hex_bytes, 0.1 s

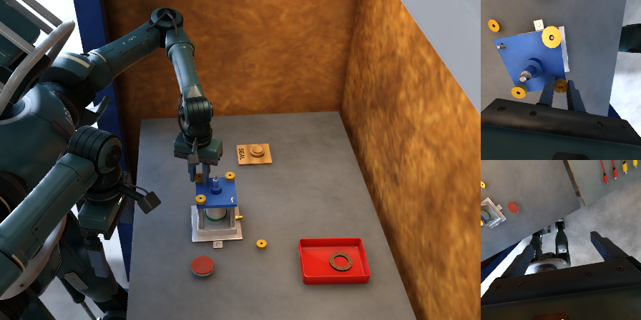R -205 739 627, 0 100 0, -17 0 -98, 110. L -90 970 1041, -1 100 0, -96 -1 29, 23. Base. Camera 1105, 1 66 75, 100 -2 0

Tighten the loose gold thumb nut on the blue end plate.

8008008008008008000008008008007FF7FCA36FFE800800800
